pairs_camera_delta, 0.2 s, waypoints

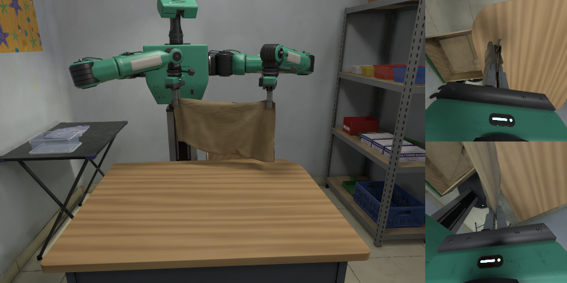R -167 -180 1341, 2 94 35, -34 34 -88, 5. L 239 -155 1222, 2 94 34, -29 33 -90, 4. Base. Camera 1347, -2 -95 -32

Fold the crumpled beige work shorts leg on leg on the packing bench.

R: position x=-19 y=+67 z=-41 rotation rx=+3.9 ry=+4.9 rz=+0.6 grip=-5 | L: position x=-9 y=+67 z=-41 rotation rx=+3.7 ry=+0.4 rz=-1.3 grip=-1 | base forward=+1 left=+0 turn_left=+0.0
